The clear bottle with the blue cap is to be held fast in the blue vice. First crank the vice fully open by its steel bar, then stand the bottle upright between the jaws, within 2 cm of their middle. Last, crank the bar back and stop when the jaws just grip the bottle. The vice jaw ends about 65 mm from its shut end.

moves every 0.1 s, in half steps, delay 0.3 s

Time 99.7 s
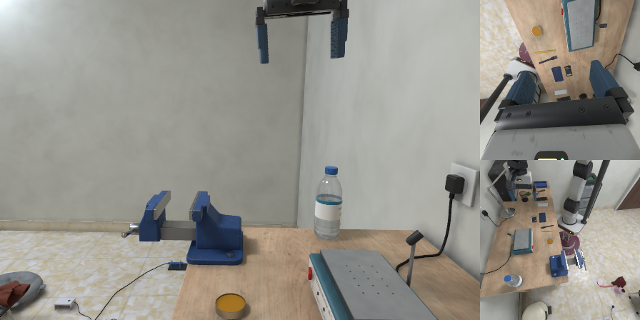C512 R521489369509599508600491497094e406418256

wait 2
Re500510498
hold
Re498518499
hold
Re498520499
Re498522499
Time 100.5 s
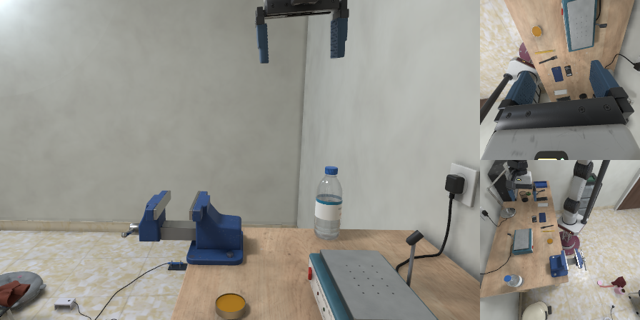C512 R521488369509599509600491497094e406420256

Re498524499
Re498522499
Re498522499
Re498524499
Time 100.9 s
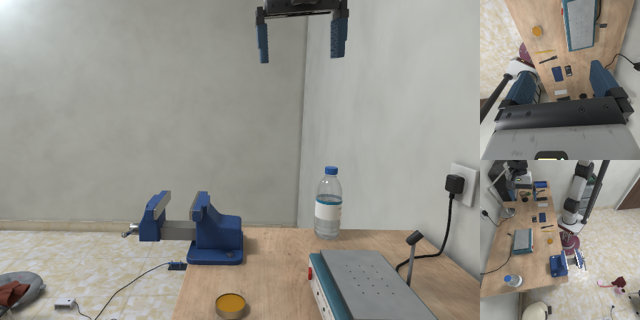C512 R521488369509599509600491497094e405424256

Re500526498
Re498526499
R500500500500500500460e500526498
R491502506498494499460e502512500
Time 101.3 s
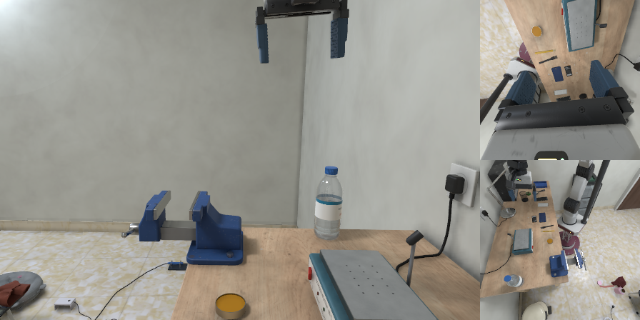C512 R521489369509599508600492497094e405429255

R479506513493484498460e506498499
R463512525485470499460
R447518535479458499460
R434522543477448497460
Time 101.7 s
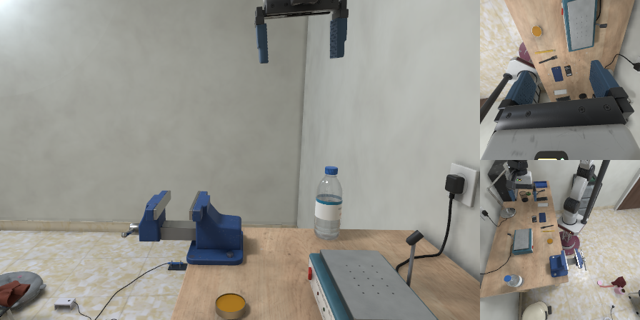C512 R521489369509599508600491499090e405433255

R429522548475442498460
R428524550473442498460
R426524551473442498470
R426522551471442501500
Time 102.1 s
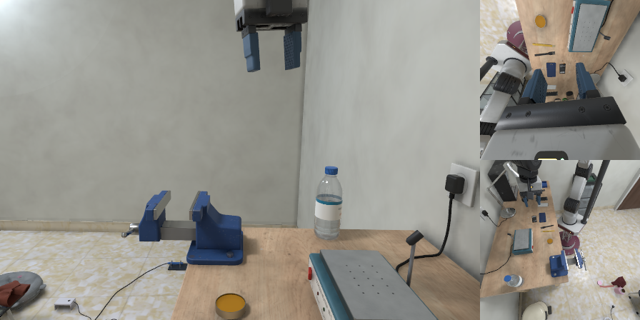C512 R510492376510599497596491528044e408432255

R427522548470442503500
R428522550470442503500
R428522550470442503500
R428524550470444505500
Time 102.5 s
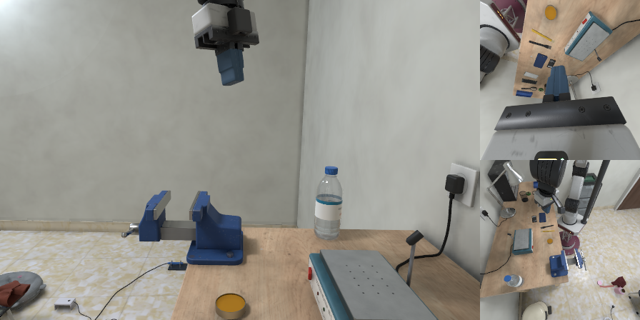C512 R495497387516597482575500567000e413431258

R428524550468444506500
R428522552468444506500
R428522552466446506500
R430522552466446506500e508508558
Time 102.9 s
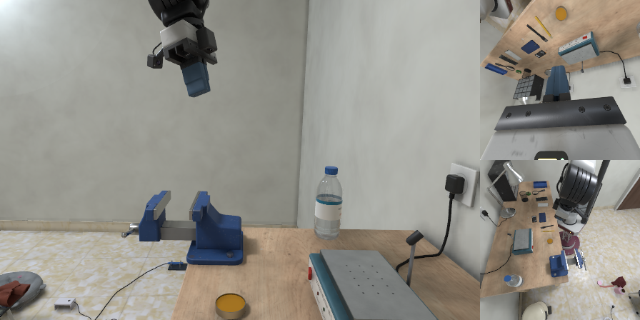C512 R479502397524592469541519589000e418430266

R430522552466446506500
R430520552465448506500
R428522552462448505500
R428522552460448505500
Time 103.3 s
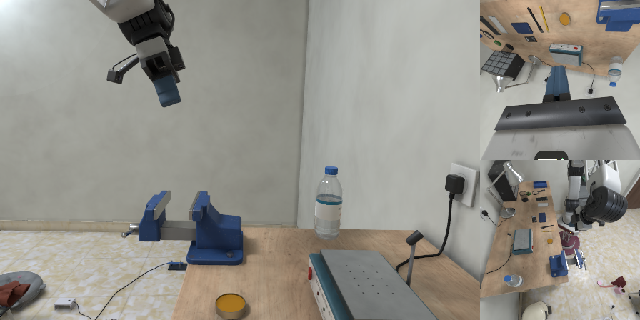C512 R464506408535585460502542591000e420430278

R430522552461450507500
R434524551459452508500
R439528547458452506500e483534560
R445534544456452504500e480544554
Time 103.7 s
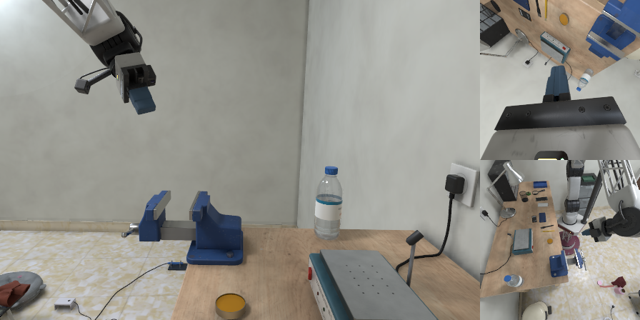C512 R449510419549574454468564570000e420431291

R450536541456452504500
R457540537458456504500
R466540531459460502500e480504552
R472542529459462502500
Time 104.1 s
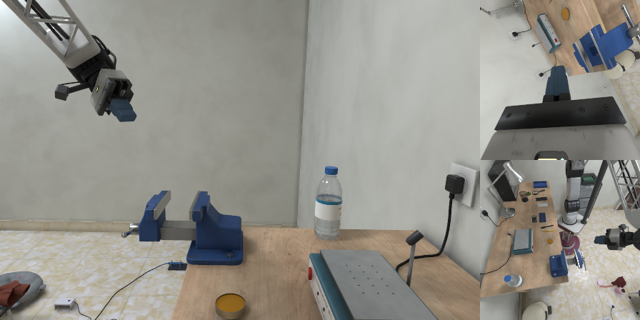C512 R436516429562562453446578532000e416437304

R478548528455460501500
R479556526451460500500
R485564522450460498500
R491566521450460498500
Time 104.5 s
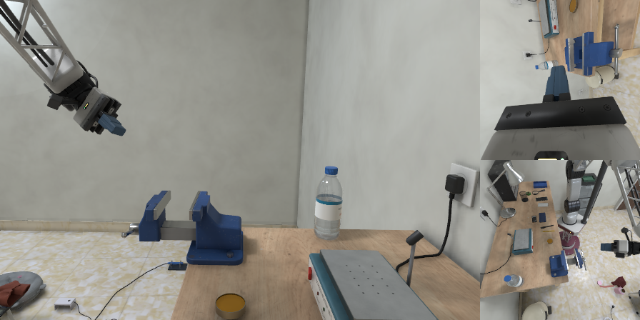C512 R429525436575549456441580489000e412439316

R498570517448462496500
R501576514447464494500
R506582509447464492500
R514584507446466490500
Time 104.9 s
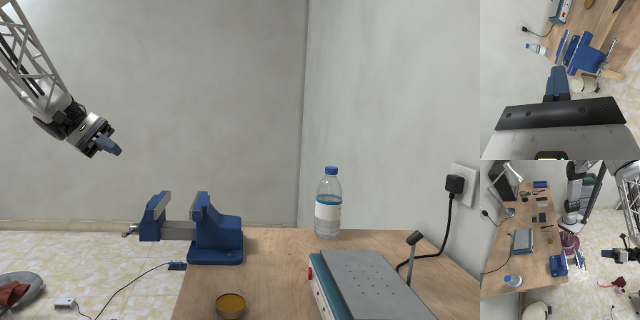C512 R425537441587534465451568445000e408443325

R518588506446468488500
R517586504445470486500
R515578505449472485500
R515566503458478487500
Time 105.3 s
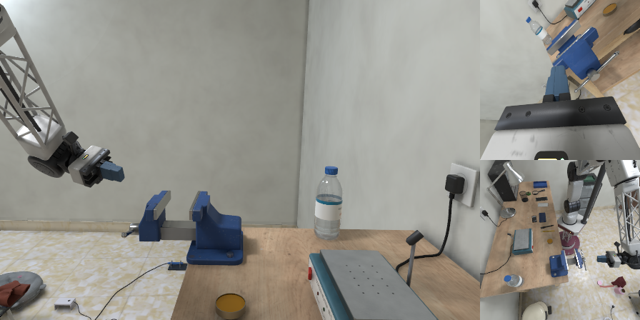C512 R427554444596518478473541413000e404447335

R511550502471484490500
R507530502482490494500
R502516501491494498500
hold
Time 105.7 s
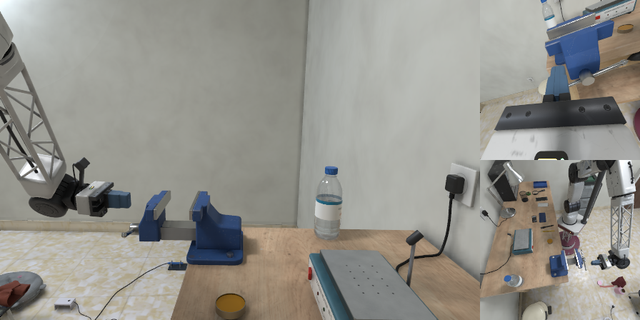C512 R430571444600503494493508401000e402453344

R500500500500500500500
hold
hold
R513502501
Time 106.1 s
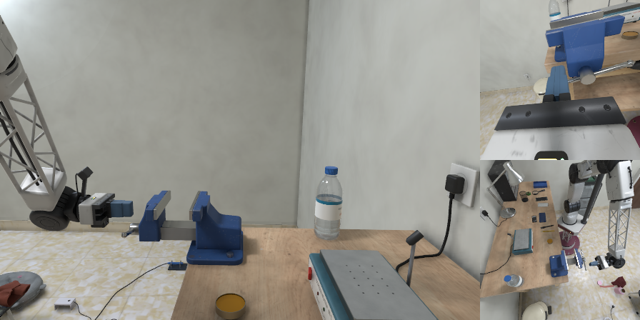C512 R431575445600500499499500400000e402455347

R532506503
R540512505
R537520508
R525528510
R511536510
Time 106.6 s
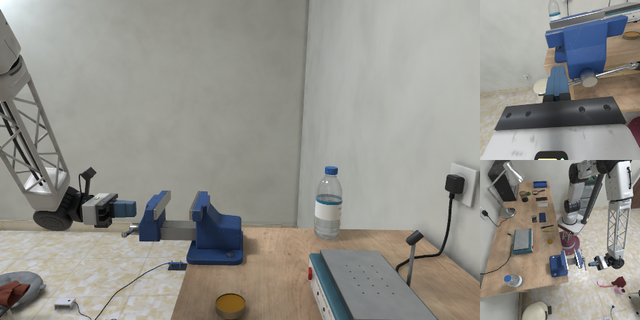C512 R434575445600500498498500400000e403455347

R501544504
R499550494
R498560466
R498566431
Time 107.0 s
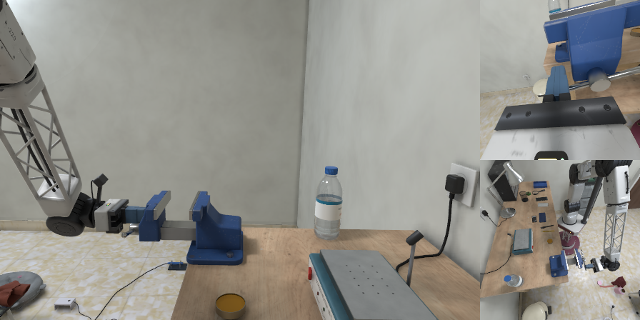C512 R439581447600500498498500400000e405458352

R497558408e495510479
R496536404
R496500415
R496480417
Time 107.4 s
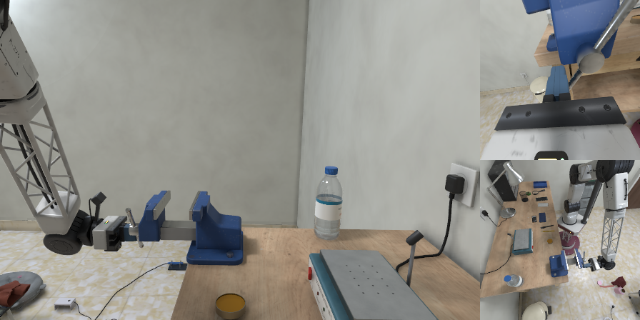C512 R439592440600500499499500400000e404462355

R498456441
R499450463
R498442484
R498434500
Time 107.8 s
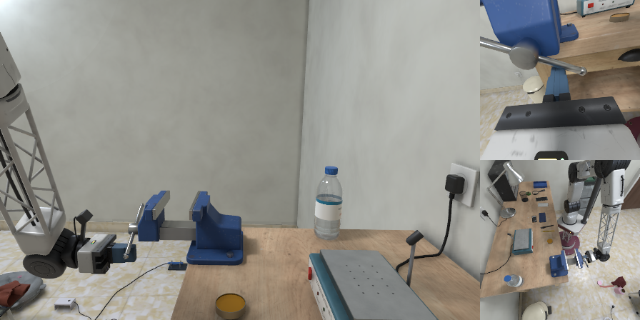C512 R438594423600500499499500400000e404459345

R499426531
R498422568
R499440591
R500462595
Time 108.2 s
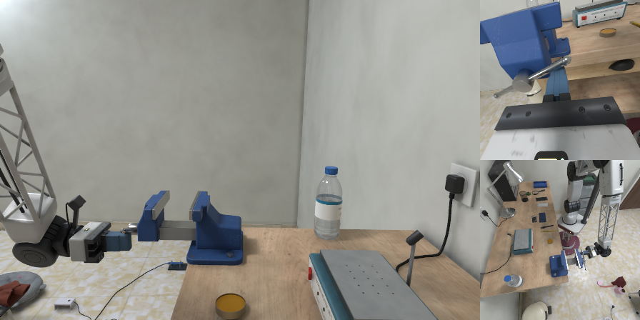C512 R438583418600500499499500400000e405452335

R500498586
R500518584
R500546560
R501550537
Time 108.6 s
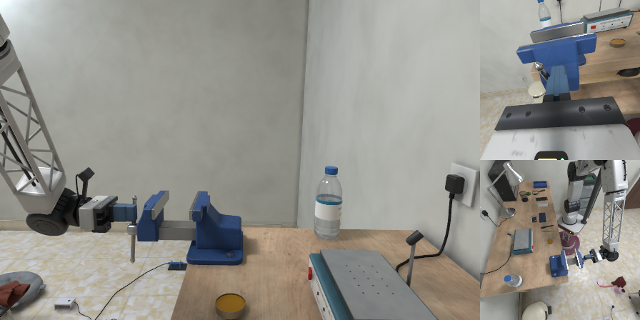C512 R438572433600501498498499400000e406450338

R500558516
R498568500
R499578469
R498578431
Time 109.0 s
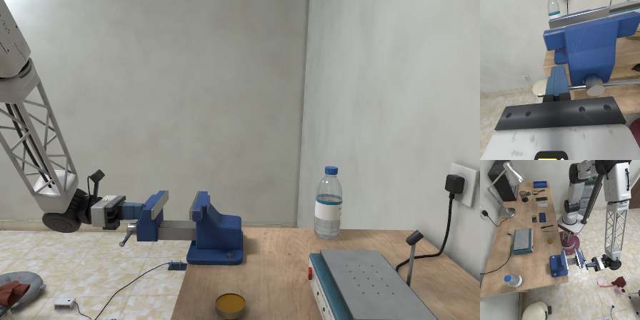C512 R438578446600500498498500400000e405457350

R497562408
R498540406e496500466
R499512426
R499506443
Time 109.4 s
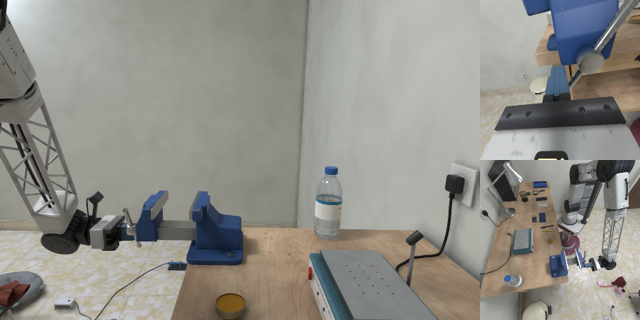C512 R437591440600500498498500400000e403462355

R498490466
R500484475
R499480478
R499478478
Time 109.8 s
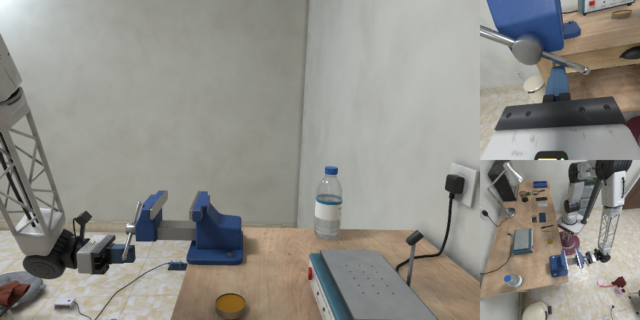C512 R437596425600500499499500400000e403461348

R500478482
R499484488
R501488494
R501490496
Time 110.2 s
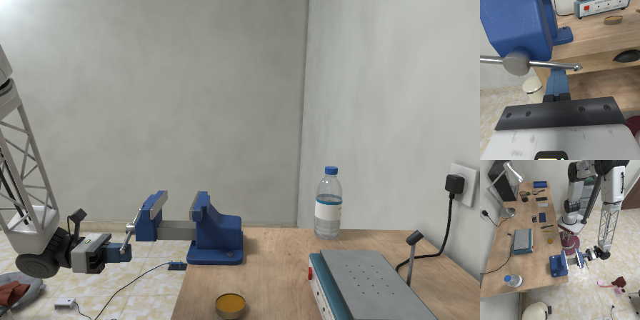C512 R437592420600500499499500400000e403458343

R499490496
R500492498
hold
hold
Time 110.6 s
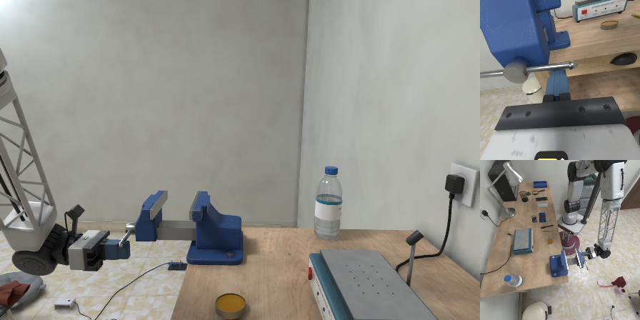C512 R437590419600500499499500400000e404456340

hold
Re503506485
Re504514474
Re506516472
Re506514474
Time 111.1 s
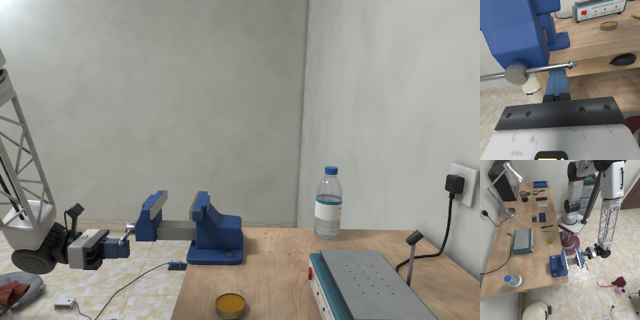C512 R437589418600500499499500400000e404455340

Re506514474
Re506516472
Re506516472
Re506516472
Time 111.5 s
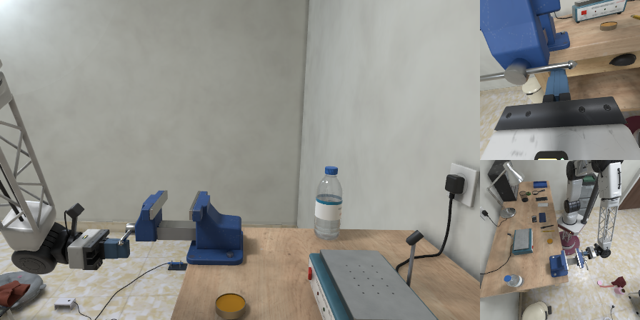C512 R437589418600500498498500400000e405458335

Re506518472
Re506518472
Re506518472
Re506518472
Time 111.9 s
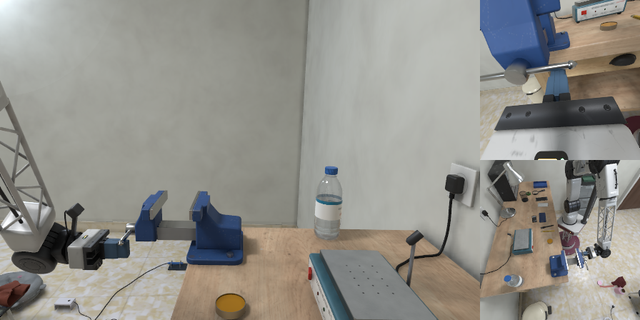C512 R437589418600500498498500400000e406462329

R500500500
R499508504
R485514506e491504521
R462512505
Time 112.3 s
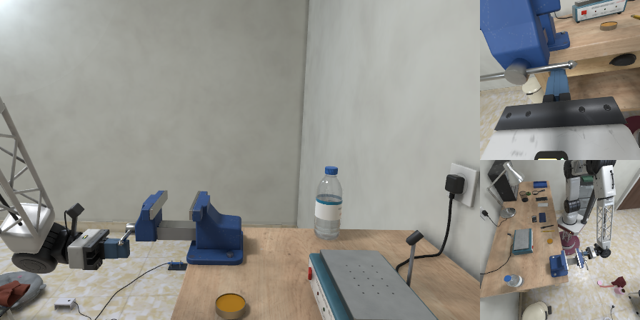C512 R437589418600500498498500400000e407466324

R454484505499498502500
R460448505498496509500
R474416504497494513500
R488400503497492513500
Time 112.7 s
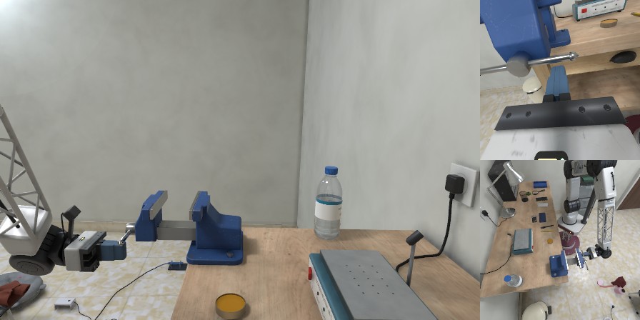C512 R433591419600500498498500400000e405467326

R499394502497492515500
R504392501496492517500e527450407
R515394505494492518500
R532400507494490520540
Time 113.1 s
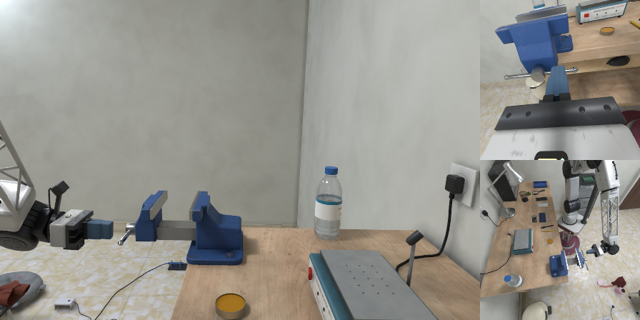C512 R427576420600508503503498400000e406458315

R552414512496490519540
R572426516496490519540
R587444518494490520540
R597460520496490517540
